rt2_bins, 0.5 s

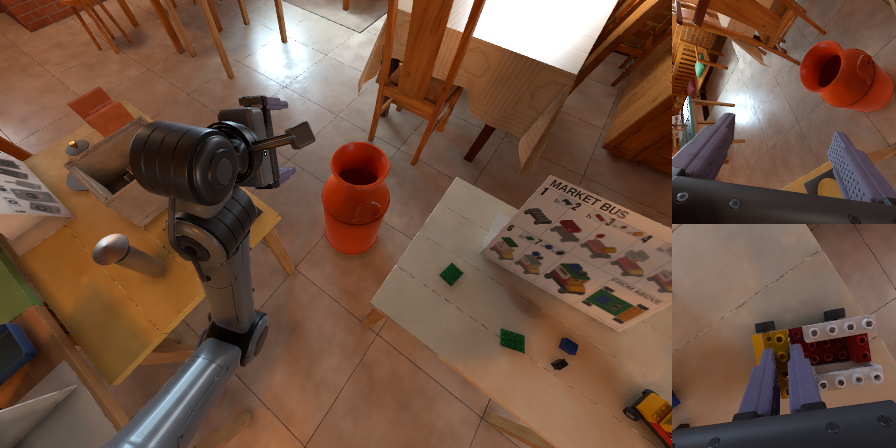R 34 -791 96, 14 -29 -95, -90 -44 0, 15. L 540 74 481, 74 -27 -61, -64 -2 -77, 94. Base. Camera 222 -3 798, 44 -2 -90, -5 -100 0

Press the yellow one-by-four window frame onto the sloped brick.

0 129 132 121 128 128 128 255 128 128 128 128 128 128 0 128 128 128
